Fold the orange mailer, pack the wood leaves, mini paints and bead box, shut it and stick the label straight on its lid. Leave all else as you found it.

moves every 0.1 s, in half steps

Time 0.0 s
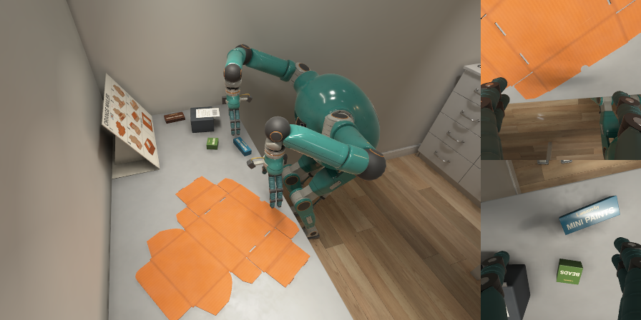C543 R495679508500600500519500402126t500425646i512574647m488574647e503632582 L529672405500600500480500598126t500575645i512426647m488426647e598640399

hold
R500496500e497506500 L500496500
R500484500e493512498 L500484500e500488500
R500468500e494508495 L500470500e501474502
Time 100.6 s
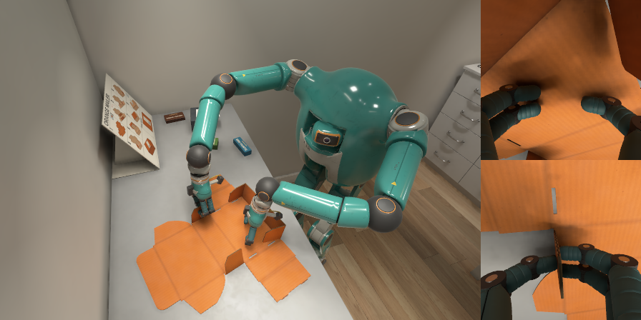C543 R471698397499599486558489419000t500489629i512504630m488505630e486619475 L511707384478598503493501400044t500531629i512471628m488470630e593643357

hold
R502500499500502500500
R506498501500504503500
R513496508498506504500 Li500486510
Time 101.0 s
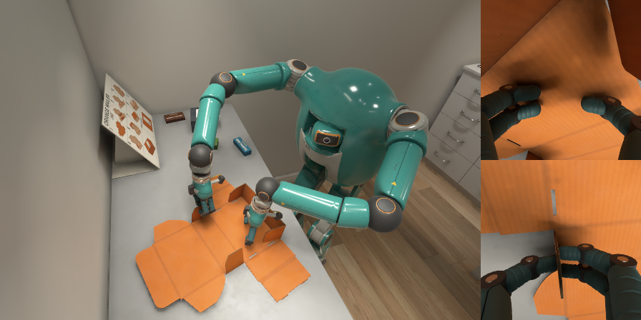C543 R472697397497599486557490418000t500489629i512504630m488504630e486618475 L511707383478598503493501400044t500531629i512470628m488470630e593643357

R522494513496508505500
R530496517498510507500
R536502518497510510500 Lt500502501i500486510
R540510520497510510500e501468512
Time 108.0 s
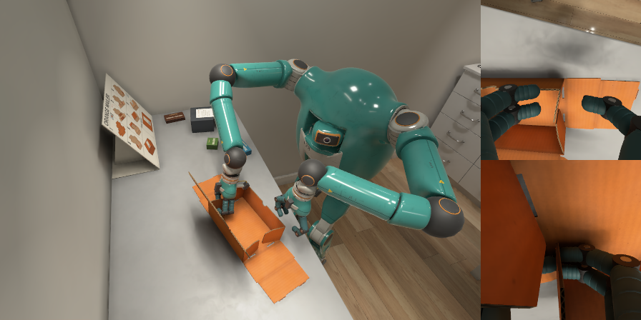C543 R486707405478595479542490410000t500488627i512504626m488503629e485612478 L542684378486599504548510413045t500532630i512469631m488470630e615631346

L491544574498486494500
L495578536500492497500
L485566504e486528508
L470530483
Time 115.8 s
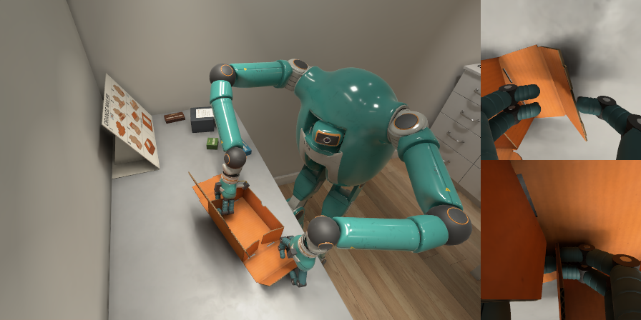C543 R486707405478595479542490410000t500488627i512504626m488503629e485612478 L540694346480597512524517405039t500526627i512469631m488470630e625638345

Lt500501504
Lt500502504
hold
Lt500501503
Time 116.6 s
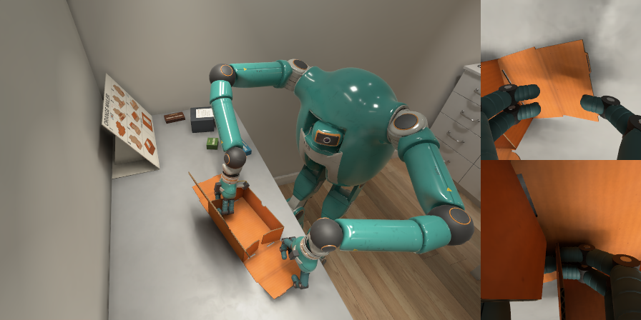C543 R486707405478595479542490410000t500488627i512505626m488503629e485612478 L541694344479597514524519405044t500531632i512469631m488470630e627638345

L519536466513502508500t500501498
L513552475513500508500
L502556493512500506500
L485542514509500506500
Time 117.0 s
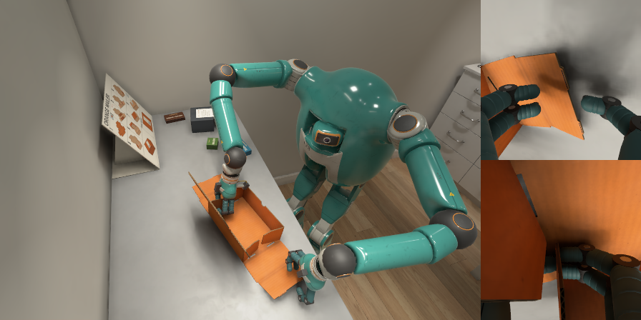C543 R486707405478595479542490410000t500488627i512504626m488503629e485612478 L545701340474594522522528407045t500531630i512469631m488470630e631643346

L469520539508500504500
L458502557512498506500
L454488565517496510500
L462480559519494508500e491504502
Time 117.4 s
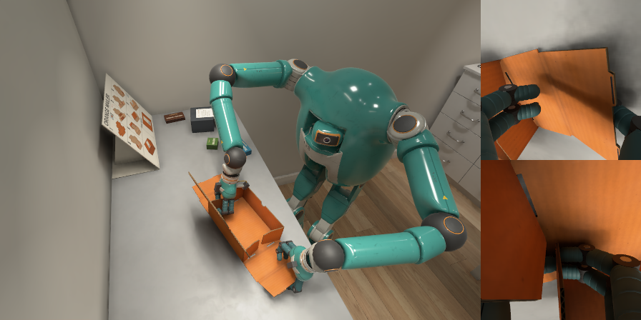C543 R486707405478595479542490410000t500488627i512504626m488503629e486612478 L538704349469590530521537409045t500532630i512469631m488470630e628647347

L474466542512494503500
L481456537505492496500
L481452537498488491500t500497499
L477444545495486486500
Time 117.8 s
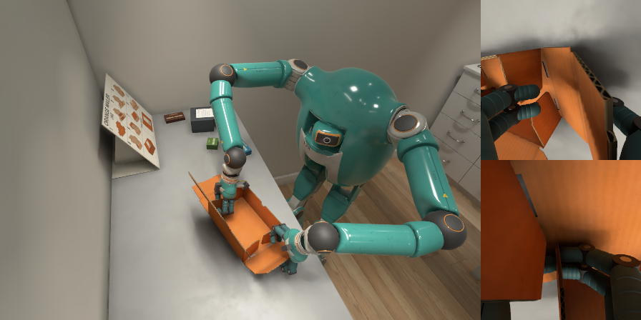C543 R486707405478595479542490410000t500488627i512504626m488503629e485612478 L533694360467588533528542414047t500534630i512469631m488470630e626643346

L469434559494486485500t500496499
L462434572491486484500
L453454583490486487500
L450486580492488489500t500497500
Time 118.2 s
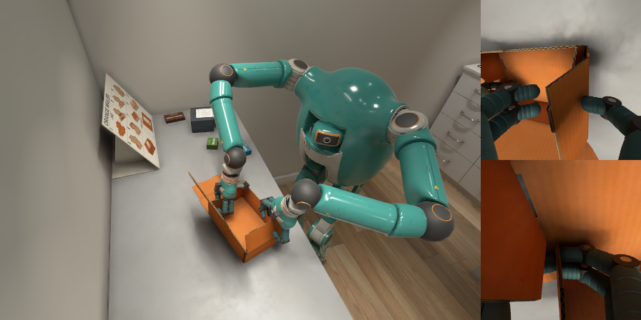C543 R486707405478595479542490410000t500488627i512504626m488503629e486612478 L527681373472593525539535415045t500532629i512469631m488470630e613636347

L456518564492494489500t500498500e430494523
L465540547490498490500
L474550535486500491500
L483546520486500491500
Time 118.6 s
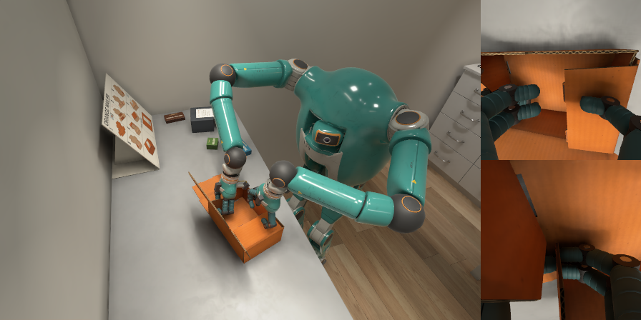C543 R486707405478595479542490410000t500488627i512504626m488503629e486612478 L518687387480597514545523414043t500530629i512469631m488470630e599636352

L492530503486500491500t500500501
L498516491488500491500
Lt500501500
L500508493t500502500
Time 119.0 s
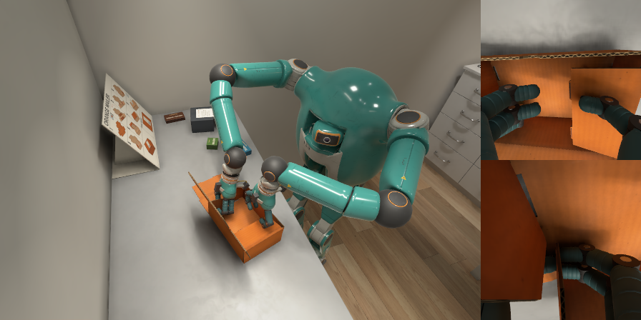C543 R486707405478595479542490410000t500488627i512504626m488503629e486612478 L518690388485599506546512412042t500529629i512469631m488470630e595636355

Lt500503501
Lt500504501
L506488481
L520450457t500504501
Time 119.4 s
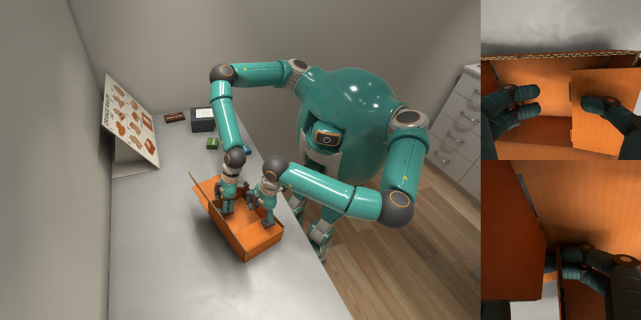C543 R486707405478595479542490410000t500488627i512504626m488503629e486612478 L519687386485599506546512412044t500531629i512469631m488470630e595635354

L532424436504500502500t500503501
L542422426507500502500
L547442417508500504500
L552474406508500504500t500499500
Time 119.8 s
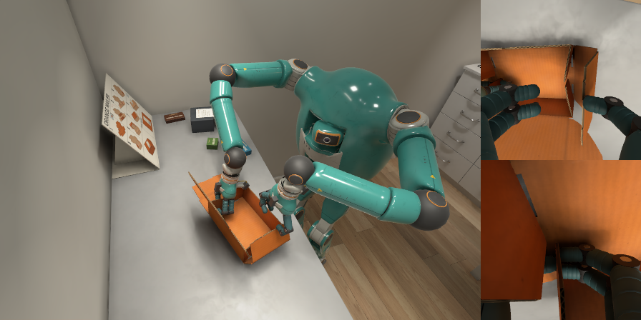C543 R486707405478595479542490410000t500488627i512504626m488503629e486612478 L529672370482598510546517413047t500533630i512469631m488470630e609628348

L554500399508500504500e584494479
L556514395508500504500
L550534407512500506500
L535572433517500510500
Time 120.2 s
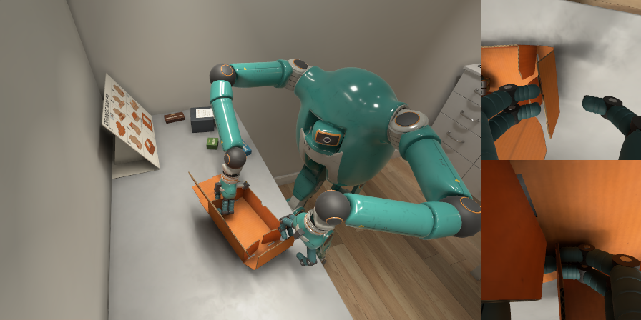C543 R486707405478595479542490410000t500488627i512504626m488503629e486612478 L541677350477596518545526415046t500533630i512469631m488470630e626628345

L511590469522500513500
L482584509524500515500
L462558539520500513500
L457524550514498509500e484522502
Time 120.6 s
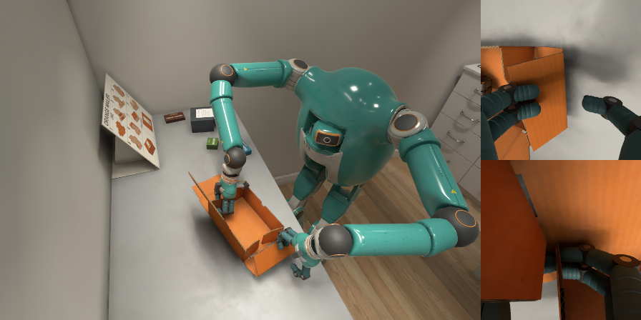C543 R486707405478595479542490410000t500488627i512504626m488503629e486612478 L538691354468589532541544420046t500532630i512469631m488470630e630639345

L459500551510498507500i500501500
L460492550509500506500
L457498555506500505500
L450512563501500502500t500499500
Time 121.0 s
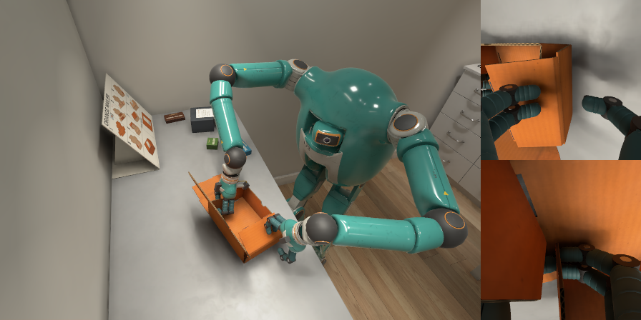C543 R486707405478595479542491410000t500488627i512504626m488503629e485612478 L529689366464585537539550423045t500532630i512470630m488470630e625642346

L455522559495498494500i500500501
L475524537485492484500
L495522516480488480500
L500520507477488480500i500499502
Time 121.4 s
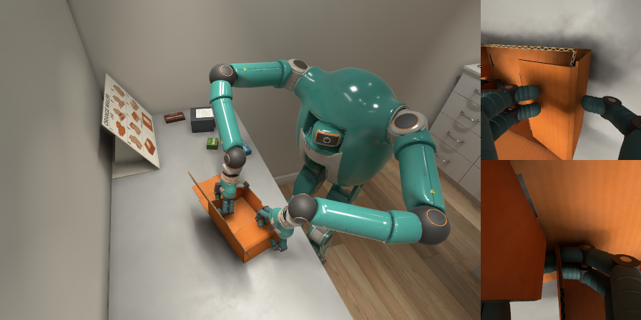C543 R486707405478595479542490410000t500488627i512504626m488503629e485612478 L525693373471592526549537421044t500532630i512470630m488470630e616641347

L498524507472490476500i500499502e452476509
L495528506460494470500
L494526502458498471500i500499502
hold
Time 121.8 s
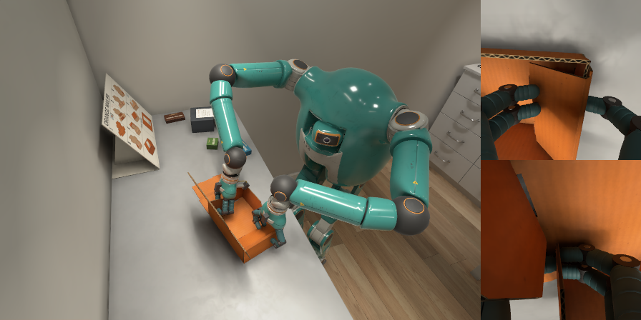C543 R486707405478595479543490410000t500488627i512505626m488503629e485612478 L525697374489599500556507417046t500532630i512469631m488470630e603636350

L498508497494500495500t500501500
Lt500498500i500503499m500502500
Li500504499m500503500
R496536505t500507498i500495500m500496498
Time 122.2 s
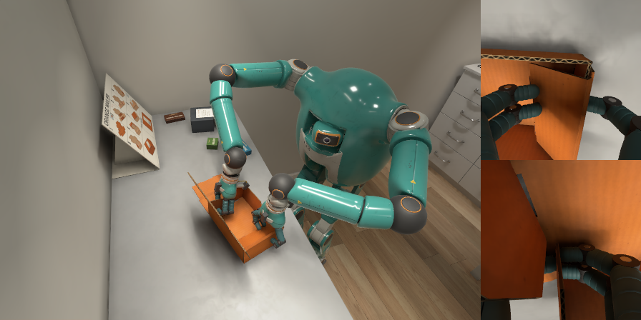C543 R486707405477595479543491410000t500488627i512505626m488503629e485612478 L525697374490599499556505418045t500532630i512469631m488472630e602636351

R496526505t500501500i500499500m500499500 Lt500497499i500504499
R496516505t500499500i500501500m500501500
R496506505t500497500i500502500m500502500 Lt500496499i500505499m500503500
R496500505t500495501i500504501m500504500
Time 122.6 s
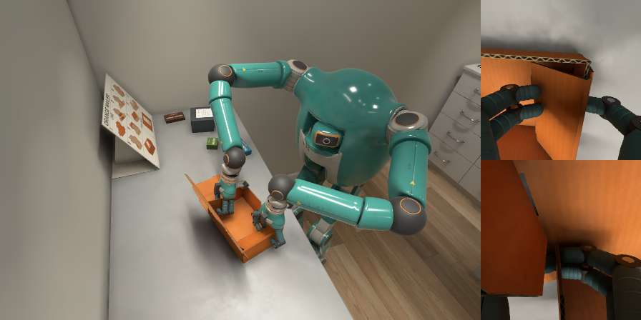C543 R486707405478596480543492410002t500486627i512506626m488505629e485612478 L525697374490599499556505417041t500530629i512471630m488473630e602636351

Rt500491503i500509502m500511501
R501502502t500485502i500518503m500521501 L500504500t500498500i500502500m500501500
Rt500484501i500519503 Lt500499500
R501486502t500490500i500516502m500515500 Li500501500
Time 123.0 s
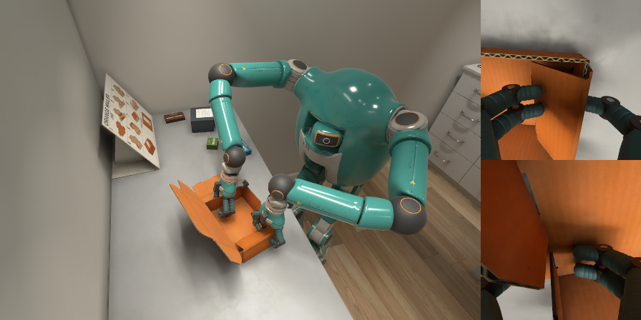C543 R486706406478596480543492410036t500471629i512524629m488524630e485611479 L525697374490599499556505417040t500530630i512472630m488474630e602636351

R498446501m500509500 Lm500499500
R498412501t500499501e504446525 Lt500500499
R498400507499504496500i500502501m500502501e504442532
R494414522499510486500e495458549
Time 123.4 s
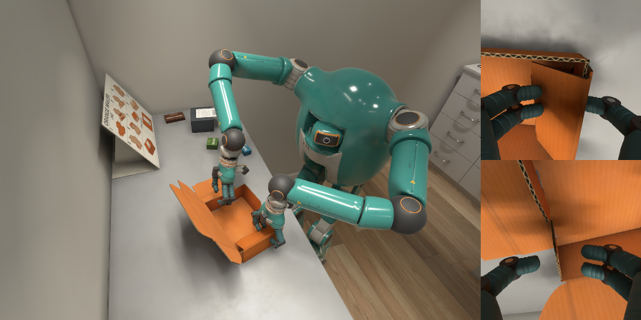C543 R485687407479596480541490410045t500468630i512530630m488530630e486601484 L525697374489599500556506417041t500531629i512472630m488473630e602636351

R485440546497520472500e482480572 Lt500499500
R480464566494528462500
R476474571494532459500
R478478570496532458500
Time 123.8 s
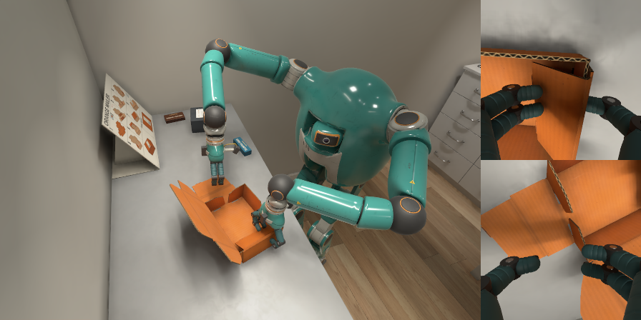C543 R481678421502598478517478404045t500468630i512531631m488530631e481599502 L525697374490599500556505417041t500531630i512472630m488473630e602636351

R478482570495532456500
R482486556495526466500
R490494530497514482500
hold
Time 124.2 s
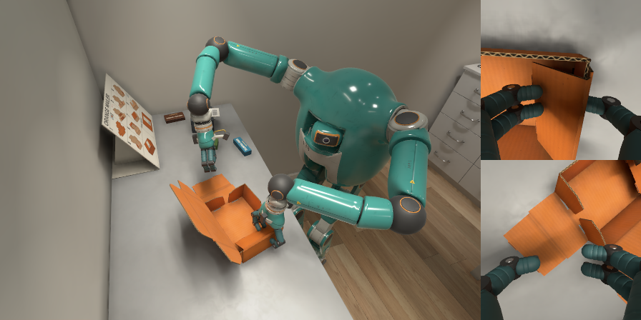C543 R479675430517595473498473404045t500468630i512531631m488530631e479602517 L525697374490599500556505417041t500531630i512472630m488473630e602636351

hold
hold
Li500500501
R500502503
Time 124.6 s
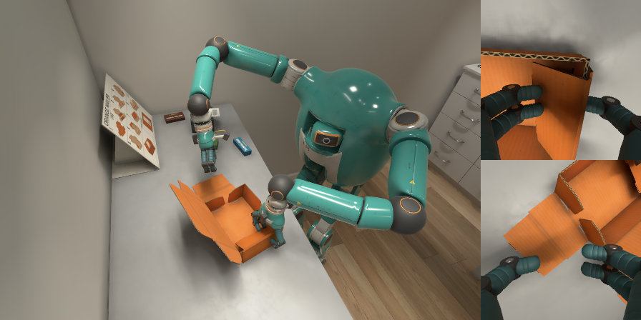C543 R479675430517595474498473404045t500468630i512531631m488530631e479602517 L525697374490599500556505417041t500531630i512472630m488473630e602636351

R501504504
hold
R501502502
hold
hold
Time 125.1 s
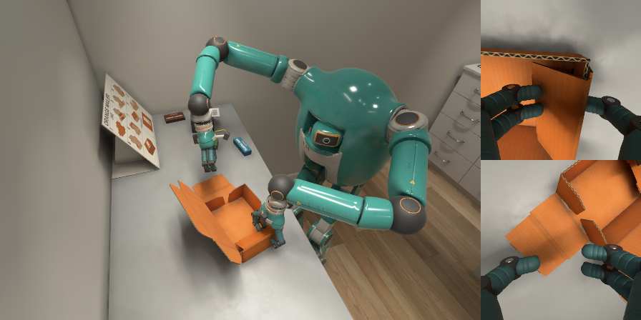C543 R479675431517595474498474404045t500468630i512531631m488530631e479602518 L525697374490599500556505417041t500531630i512472631m488473630e602636351

Rm500501500
Rt500491505i500509506m500509506
R500502500t500469509i500533511m500533511
Rt500448503i500557504m500557504
Rt500445492i500558492m500558492
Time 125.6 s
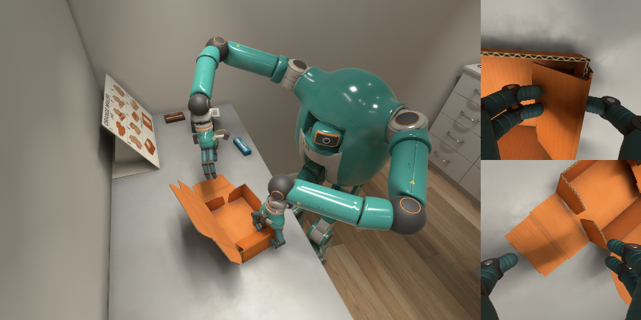C543 R479675431517595474498474404126t500428638i512575641m488575642e479602518 L525697374490599500556505417041t500531630i512472631m488473630e602636351

Rt500462488i500537488m500536488
Rt500480490i500518490m500518489
Rt500491495i500507495m500507495
hold
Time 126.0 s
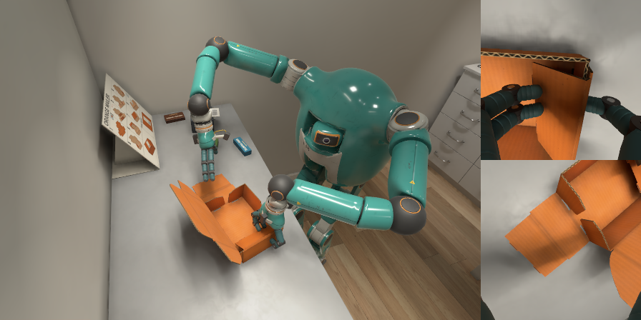C543 R479675431517595474498474404126t500399626i512602629m488602629e479602518 L525697374490599500556505417041t500531630i512472631m488473630e602636351

R498502501500502497500
R495510506498522481500e499506508
R491518512495542464500
R488522514493552455500
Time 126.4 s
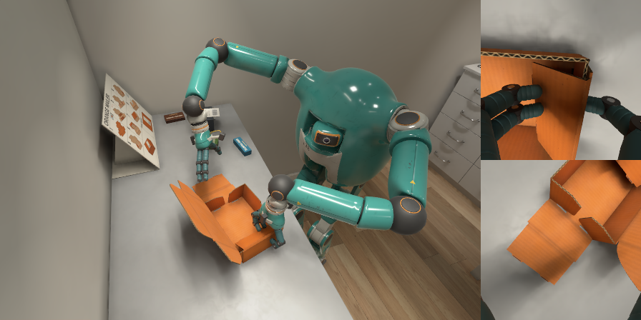C543 R478678432528590467473474407126t500398626i512602629m488602629e479604520 L525697374490599500556506417041t500531630i512472631m488473630e602636351

R488524514495554454500
R488522514493552455500
R491524514493552455500
R493528510491552454500 Li500501500
